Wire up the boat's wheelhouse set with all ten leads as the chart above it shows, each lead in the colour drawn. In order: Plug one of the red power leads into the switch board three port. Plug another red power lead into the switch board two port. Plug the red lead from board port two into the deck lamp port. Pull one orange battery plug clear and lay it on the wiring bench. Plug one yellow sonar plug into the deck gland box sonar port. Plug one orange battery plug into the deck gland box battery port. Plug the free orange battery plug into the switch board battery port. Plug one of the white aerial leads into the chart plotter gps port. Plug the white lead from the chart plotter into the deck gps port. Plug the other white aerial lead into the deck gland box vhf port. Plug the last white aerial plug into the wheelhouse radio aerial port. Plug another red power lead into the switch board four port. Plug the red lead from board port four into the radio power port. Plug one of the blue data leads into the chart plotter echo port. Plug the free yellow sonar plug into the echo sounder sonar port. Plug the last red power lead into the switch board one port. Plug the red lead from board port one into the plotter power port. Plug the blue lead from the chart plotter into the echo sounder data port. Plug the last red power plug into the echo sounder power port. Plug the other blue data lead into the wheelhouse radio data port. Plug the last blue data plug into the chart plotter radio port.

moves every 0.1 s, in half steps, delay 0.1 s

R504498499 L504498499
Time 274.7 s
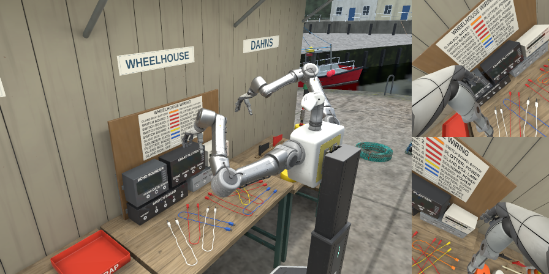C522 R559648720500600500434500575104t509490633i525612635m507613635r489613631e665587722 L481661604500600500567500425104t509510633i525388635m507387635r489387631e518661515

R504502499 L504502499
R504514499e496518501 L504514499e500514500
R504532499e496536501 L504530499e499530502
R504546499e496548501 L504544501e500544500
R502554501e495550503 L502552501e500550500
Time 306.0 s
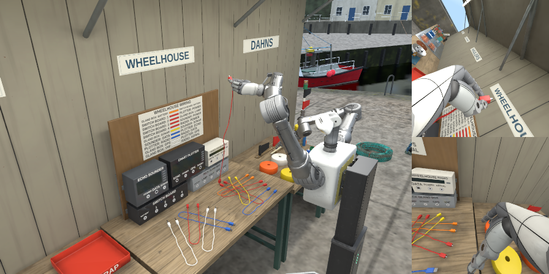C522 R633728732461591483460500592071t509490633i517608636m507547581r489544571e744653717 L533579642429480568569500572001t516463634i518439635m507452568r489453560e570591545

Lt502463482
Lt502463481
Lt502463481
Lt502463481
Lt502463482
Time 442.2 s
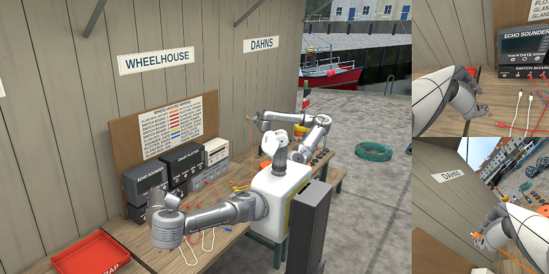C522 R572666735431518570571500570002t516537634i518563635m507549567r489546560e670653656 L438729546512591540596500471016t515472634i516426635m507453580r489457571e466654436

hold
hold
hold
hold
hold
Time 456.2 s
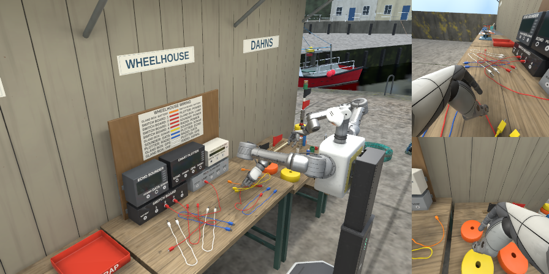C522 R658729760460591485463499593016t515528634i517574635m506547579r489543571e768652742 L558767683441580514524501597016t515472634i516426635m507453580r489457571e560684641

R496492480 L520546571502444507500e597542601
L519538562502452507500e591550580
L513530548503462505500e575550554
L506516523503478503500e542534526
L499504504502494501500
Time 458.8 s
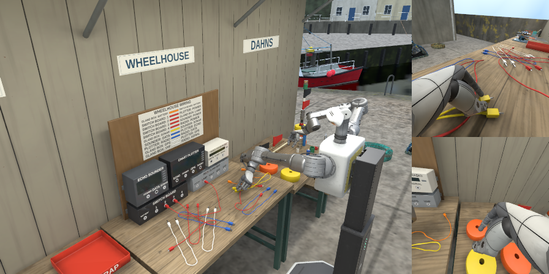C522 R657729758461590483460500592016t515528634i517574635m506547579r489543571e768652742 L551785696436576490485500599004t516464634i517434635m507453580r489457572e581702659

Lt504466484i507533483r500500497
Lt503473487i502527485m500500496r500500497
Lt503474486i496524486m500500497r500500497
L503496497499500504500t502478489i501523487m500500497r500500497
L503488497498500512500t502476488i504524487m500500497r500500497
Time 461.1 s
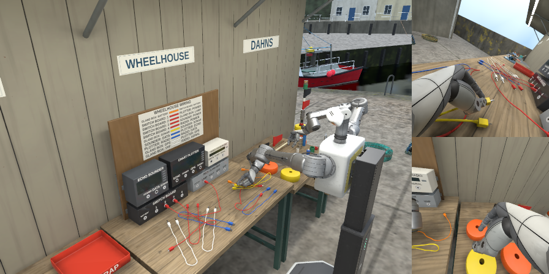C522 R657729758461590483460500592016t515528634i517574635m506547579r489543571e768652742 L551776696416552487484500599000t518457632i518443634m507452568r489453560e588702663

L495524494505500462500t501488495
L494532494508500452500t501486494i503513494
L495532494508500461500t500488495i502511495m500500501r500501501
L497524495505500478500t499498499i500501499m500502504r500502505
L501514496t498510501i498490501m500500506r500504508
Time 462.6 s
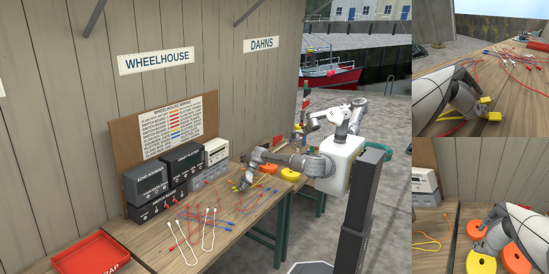C522 R657729758461590483460500592016t515528634i517574635m506547579r489543571e768652742 L551785696436576490484500599015t515471634i516428635m507453579r489457571e581702658

hold
hold
L501500498501502498500t500499500i500501500
L499504498i499500500
L495506496500502500500t501496500i500504500
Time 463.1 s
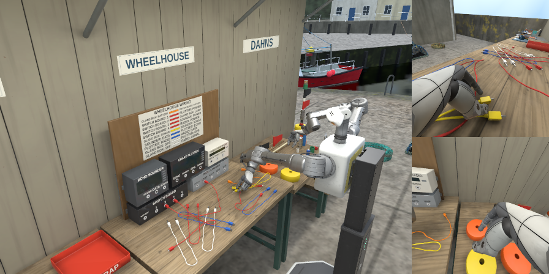C522 R657729758461590483460500592016t515528634i517574635m506547579r489543571e768652742 L550786696437577490485500599013t515470634i516428635m507453580r489457571e581703658

L495506496t501495500i500505500
L496504499500502500500t501495500i501505500
Lt501495500i501505500
Lt501495498i501506498m500500499
Lt502482493i503519493m500500497r500499498
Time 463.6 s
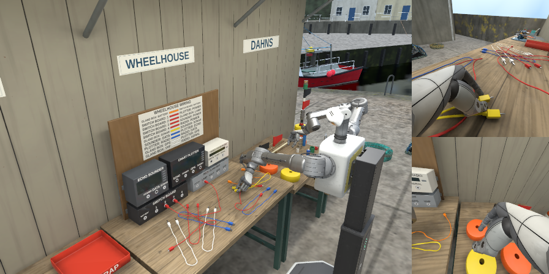C522 R657729758461590483460500592016t515528634i517574635m506547579r489543571e768652742 L549787696437577491486500599003t516464634i517435635m507453580r489457571e581704658

Lt500495498i500506498m500499500r501500500
Lt502481494i503518494m500500498r500500498
L501494496501500504500t504468486i506531485m500500497r500500497
L503488497499500510500t505462481i508537480
L503476497497502522500t505462481i507537479m500500497r500500497
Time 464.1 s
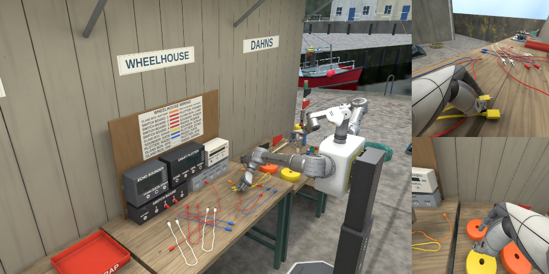C522 R657729758461590483460500592016t515528634i517574635m506547579r489543571e768652742 L550786696434575491486500599000t517461633i517437635m507453576r489456567e582703659

L505466497496500534500t505462481m500500497r500500497
L506462495495500538500t505463481m500500497
L505464497495500538500t505463480m500500497r500499497
L503474497498500529500t504463480m500500497r500499497
L503488497t504463481m500500497
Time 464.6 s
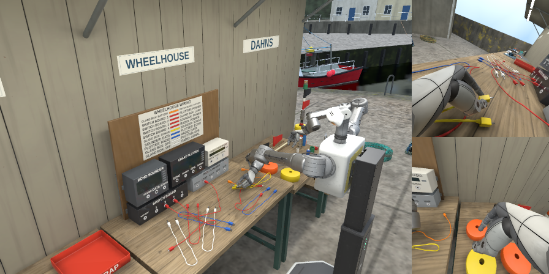C522 R657729758461590483460500592016t515528634i517574635m506547579r489543571e768652742 L550777697415551489487500599000t517461633i517437635m507453572r489455563e588703663

Lt504463481m500500497r500499498
Lt504463481m500500497r500499498
Lt504463481m500499498
L503490497499500502500t504463481m500499498r500499499
L511468497498502506500t504463481
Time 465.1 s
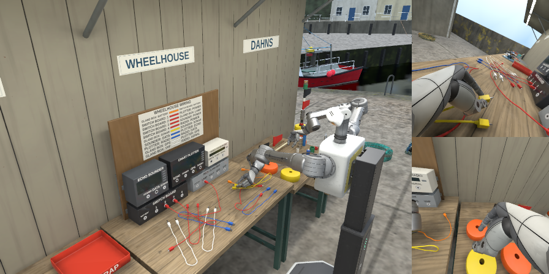C522 R657729758461590483460500592016t515528634i517574635m506547579r489543571e768652742 L550777696414550489487500599000t517461633i517437635m507452568r489454560e588703663

L520444498499506510500t504463481
L526416497500512515500t504463481
L526396496499520518500t504463481
L521378494500536521500t504463481
L515368492501552523500t504463481
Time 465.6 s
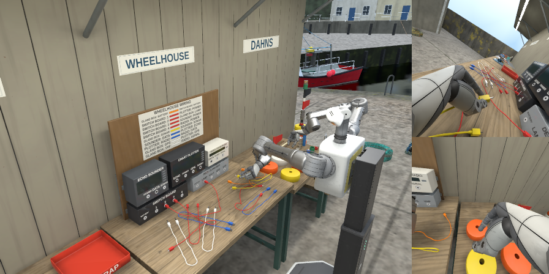C522 R657729758461590483460500592016t515528634i517574635m506547579r489543571e768652742 L556754697407538504505499600000t517461633i517437635m507452567r489454560e585681664

L512362489503558524500t504463481
L512362489506560523500t504463481
L511360491509560524500t504463481e533348475
L509360492512560522500t504463481e545352468
L507360492514558521500t504463481e536360450
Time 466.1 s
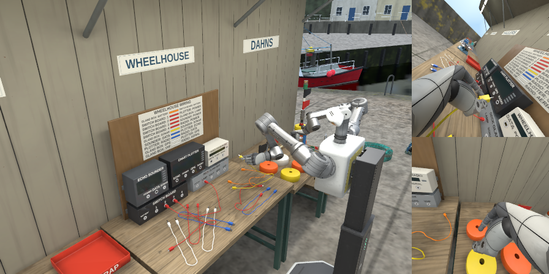C522 R657729758461590483460500592016t515528634i517574635m506547579r489543571e768652742 L559717698419516557557500582000t517461633i517437635m507452567r489454560e589640657

L505362491516558517500t504463481
L503364490518556516500t504463481
L500364492521552515500t504463481
L500362494521544513500t504463481
L500362494521536513500t504464481
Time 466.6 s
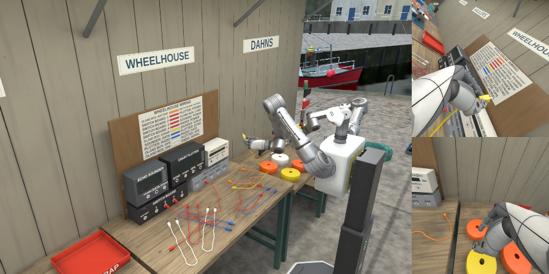C522 R657729758461590483460500592016t515528634i517574635m506547579r489543571e768652742 L561680698455495589589499545000t517461633i517437635m507452567r489454560e593610634

L499360496522534511500t504464481
L499362496520534508500t504463481
L497362495513534504500t504463481e466460345
L497360495508534500500t504464481e433492316
L494358492504536499500t503464481e418526312
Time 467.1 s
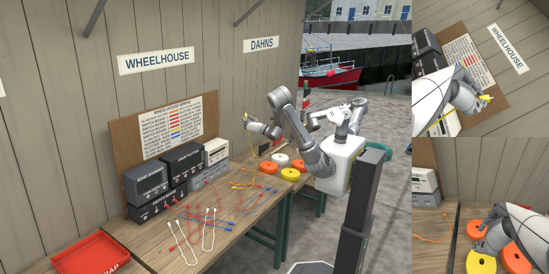C522 R657729758461590483460500592016t515528634i517574635m506547579r489543571e768651742 L562647699482480596598500518000t517461633i517437635m507452567r489454560e591596606

L492360491502534501500t503464481e431542335
L495364494499530502500t503464481e453544375
L499376498499524502500t503464481e468540415
L500390500t503464481e488520450
L501404498t503464481e505502476
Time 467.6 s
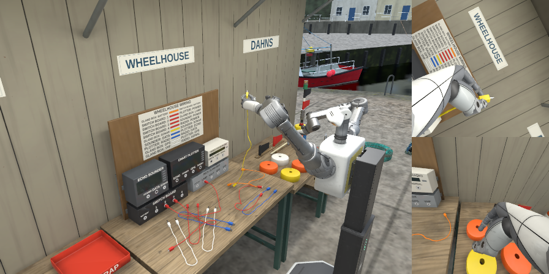C522 R657729758461590483460500592016t515528634i517574635m506547579r489543571e768652742 L562610698507479598600500493000t517461633i517437635m507452567r489454560e576605565

L501408498t503464481e506498487
L499408496t503464481e511492493
L497410495t503464481e513490498
L500412494t503464481e505494504
L501426496t503464481
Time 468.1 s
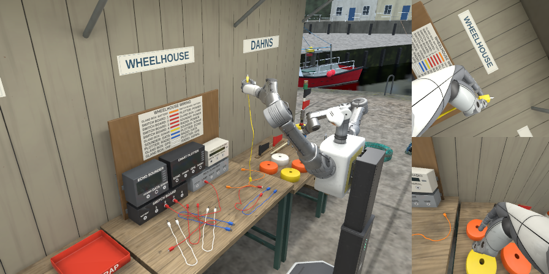C522 R657729758461590483460500592016t515528634i517574635m506547579r489543571e768652742 L562586698507479598600500493000t517461633i517437635m507452567r489454560e579603563

L499446496t503464481
L499470496t503464481
Lt503464481
Lt503464481
Lt503464481i508538478
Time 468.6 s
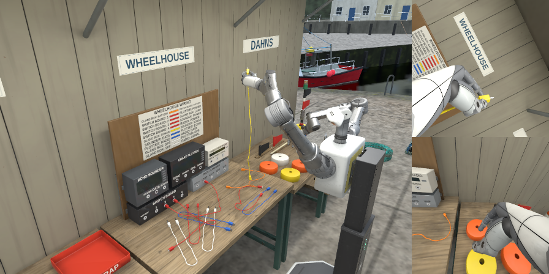C522 R657729758461590483460500592016t515528634i517574635m506547579r489543571e768651742 L562579698507479598600500492000t517461633i517437635m507452567r489454560e580602563

Lt503464481
Lt503464481
Lt503464481
Lt503464481
Lt503464481
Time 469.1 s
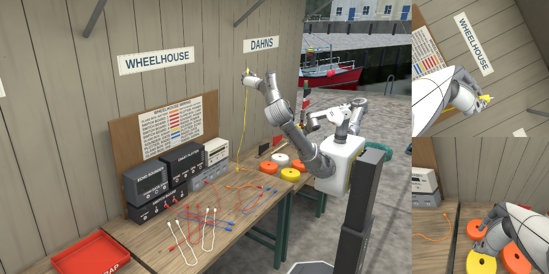C522 R657729758461590483460500592016t515528634i517574635m506547579r489543571e768651742 L562579698507479598600500492000t517461633i517437635m507452567r489454560e580602563

Lt503464481
L501498496t503464481
Lt503464481
Lt503464481
Lt503464481
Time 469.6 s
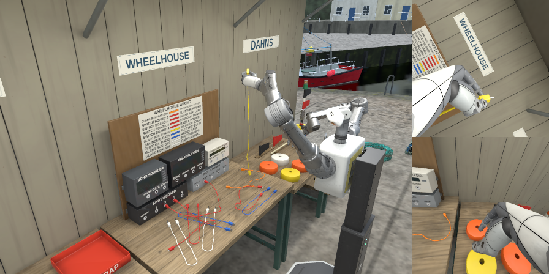C522 R657729758461590483460500592016t515528634i517574635m506547579r489543571e768651742 L562579698507479598600500492000t517461633i517437635m507452567r489454560e580602564

Lt503464481
Lt503464481
Lt503464481
Lt502464481
Lt502464481
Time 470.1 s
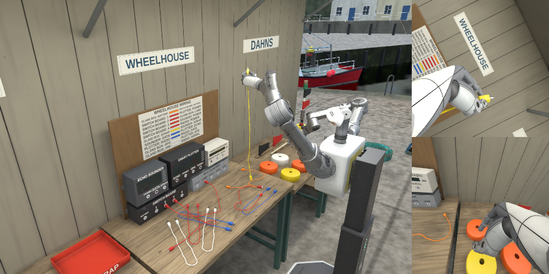C522 R657729758461590483460500592016t515528634i517574635m506547579r489543571e768651742 L562579698507479598600500492000t517461633i517437635m507452567r489454560e580602564

Lt502464481
Lt502464481
Lt502464482
Lt502464482
Lt502464482
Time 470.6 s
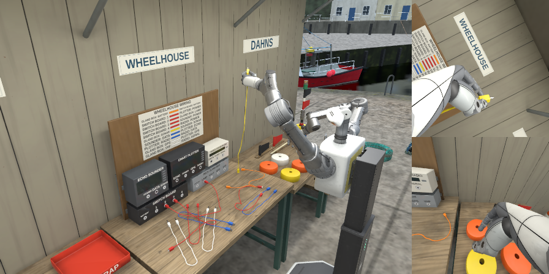C522 R657729758461590483460500592016t515528634i517574635m506547579r489543571e768651742 L562579698507479598600500492000t517461633i517437635m507452567r489454560e580602564

Lt502464481
Lt502464481
Lt502464482
Lt502464482
Lt502464482
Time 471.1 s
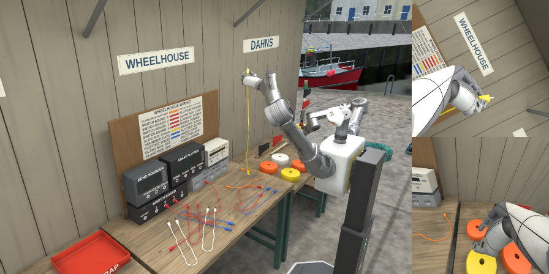C522 R657729758461590483460500592016t515528634i517574635m506547579r489543571e768651742 L562579698507479598600500492000t517461633i517437635m507452567r489454560e580602564

Lt502464482
Lt502464482
Lt502464482
Lt502464482
Lt502464482
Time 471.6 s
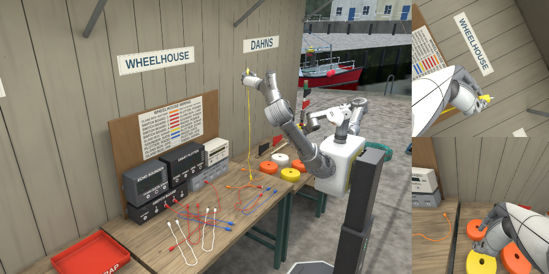C522 R657729758461590483460500592016t515528634i517574635m506547579r489543571e768651742 L562579698507479598600500492000t517461633i517437635m507452567r489454560e580602564

Lt502464482
Lt502464482
Lt502464482
Lt502464482
Lt502464482
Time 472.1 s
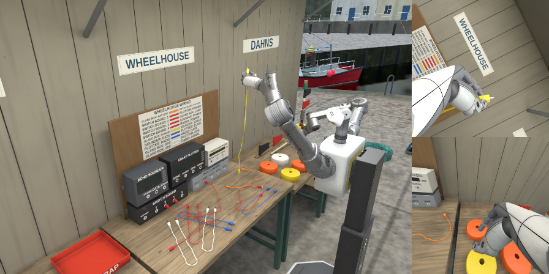C522 R657729758461590483460500592016t515528634i517574635m506547579r489543571e768651742 L562579698507479598600500492000t517461633i517437635m507452567r489454560e580602564

Lt502464482
Lt502464482
Lt502464482
Lt501464482
Lt501464482
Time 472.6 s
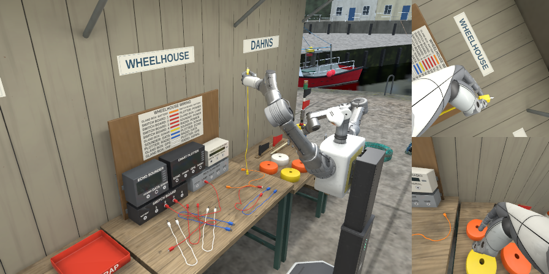C522 R657729758461590483460500592016t515528634i517574635m506547579r489543571e768651742 L562579698507479598600500492000t517461633i517437635m507452567r489454560e580602564

Lt501464482
Lt501464482
Lt501464482
Lt501464482
Lt501464482
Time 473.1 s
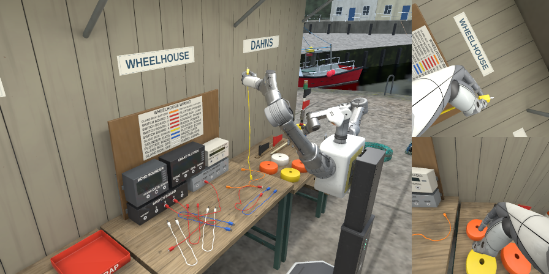C522 R657729758461590483460500592016t515528634i517574635m506547579r489543571e768651742 L562579698507479598600500492000t517461633i517437635m507452567r489454560e580602564

Lt501464482
Lt501464482
Lt501464482 B505500500
Lt501464482 B516499500
Lt501464482 B530498500
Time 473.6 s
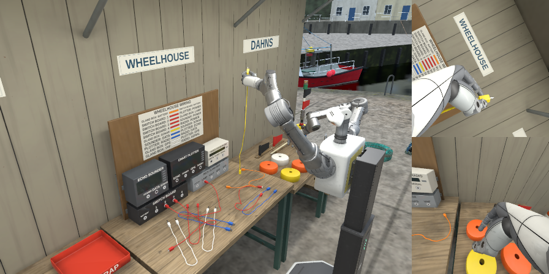C522 R656728759461590483460500592016t515528634i517574635m506547579r489543571e766651744 L562578698507479597600500492000t517461633i517437635m507452567r489454560e578602566

Lt501464482 B539497500
Lt501464482 B543497500
Lt501464482 B539497500
Lt501464482 B528498499
Lt501464482 B514499499
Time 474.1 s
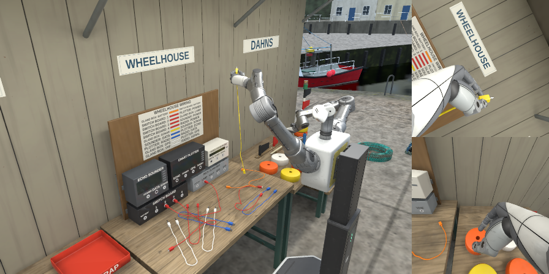C522 R640730775462591482460501592016t515528634i517574635m506547579r489543571e753651758 L545580717507480598600499492000t517461633i517437635m507452567r489454560e565602579

Lt501464482
Lt501464482
Lt501464482
Lt501464482
Lt501464482
